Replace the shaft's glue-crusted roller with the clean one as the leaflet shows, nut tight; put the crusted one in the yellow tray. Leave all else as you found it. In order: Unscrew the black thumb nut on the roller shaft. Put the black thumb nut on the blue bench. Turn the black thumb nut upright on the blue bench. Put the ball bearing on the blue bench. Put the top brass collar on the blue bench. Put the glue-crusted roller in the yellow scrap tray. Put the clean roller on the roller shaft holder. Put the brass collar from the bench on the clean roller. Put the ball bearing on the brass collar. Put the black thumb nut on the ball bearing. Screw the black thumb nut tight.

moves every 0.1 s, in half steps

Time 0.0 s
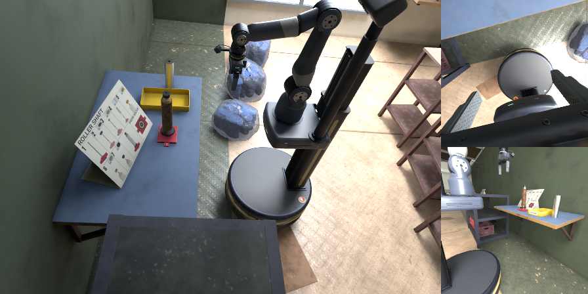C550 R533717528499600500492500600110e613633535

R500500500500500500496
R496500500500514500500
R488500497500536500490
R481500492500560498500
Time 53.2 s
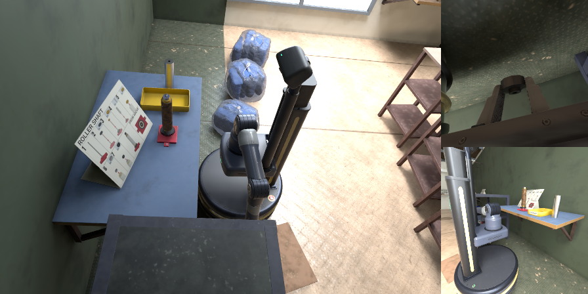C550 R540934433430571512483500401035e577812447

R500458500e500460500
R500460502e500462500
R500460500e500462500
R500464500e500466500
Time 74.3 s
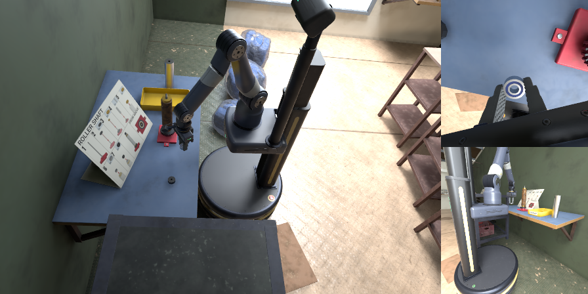C550 R481790483500600501446499584030e524660510

R502588502
R502566502
R500544502
R500526502
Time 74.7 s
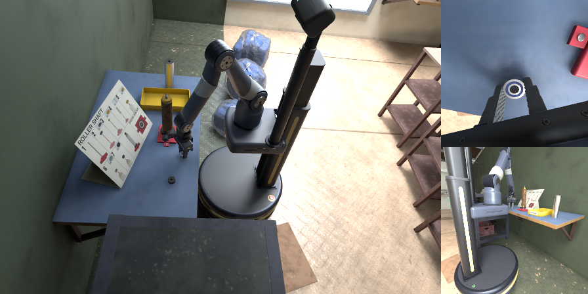C550 R481803483500600501446499584030e514669504

R500512502
R502504502500500500514
hold
hold
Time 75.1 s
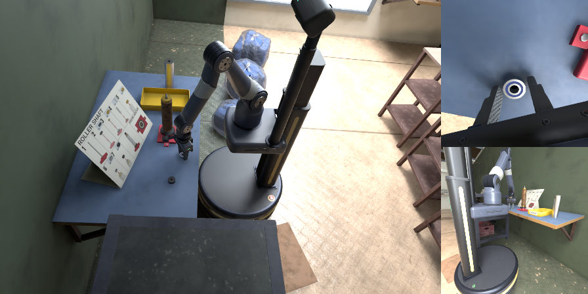C550 R481804483500600501446499584044e512670503

hold
hold
hold
R500482500
R500460500
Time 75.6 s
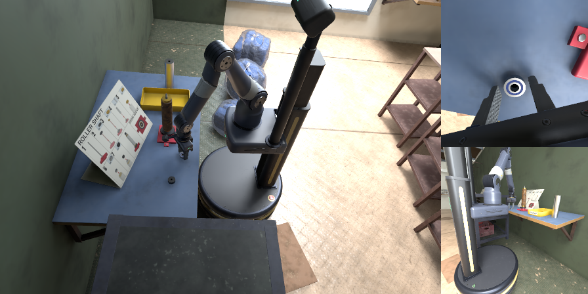C550 R481802483500600501446499584044e513669503

R502432502498500500503
R502408502498500500505
R500394502500500500500
R500392500
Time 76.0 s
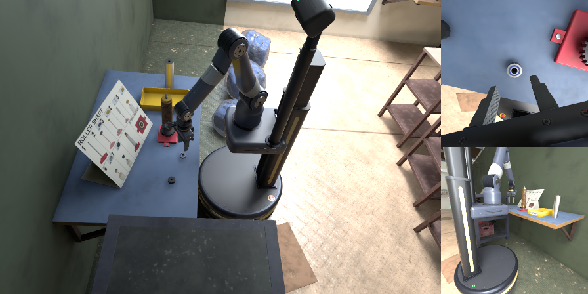C550 R481782483500600500446500584049e525659511

R500390500
R502390502500500498504
R500390502
R498392504500502500500
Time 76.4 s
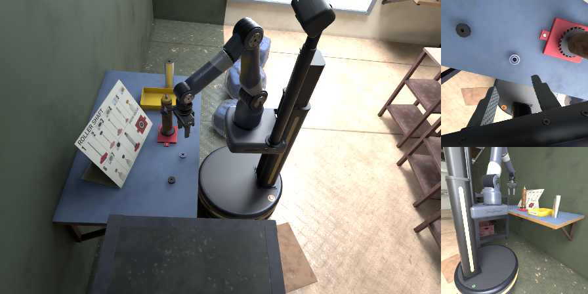C550 R481757483500600500446500584053e539652520

R491394513500504500500
R483396527500508500504
R472408543500516498500
R460422558502520498500
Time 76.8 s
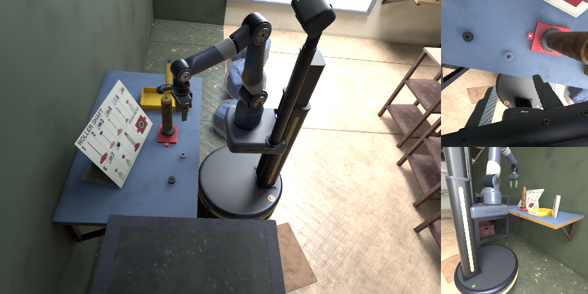C550 R477736490500600500453500588057e547650527

R449442573502526500500
R444464583500528500500
R441482587500528500500
R441494587502528500500
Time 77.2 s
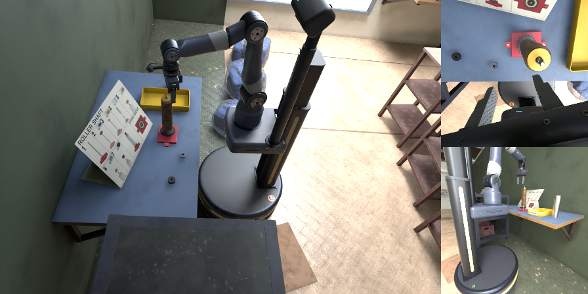C550 R466729506500600500470500595057e544650530

R453514568502522500500
R469532545500514500497
R486544523
R497550508502502500500
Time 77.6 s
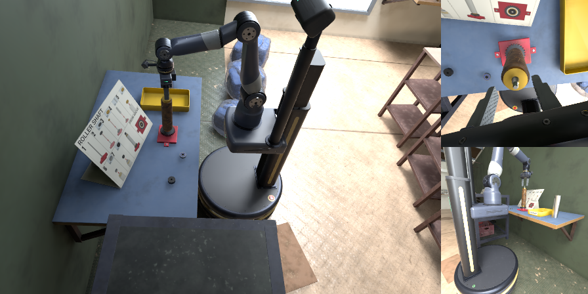C550 R459736516501600500481500598054e538652531

R502546502
R500534502
R500518502
hold
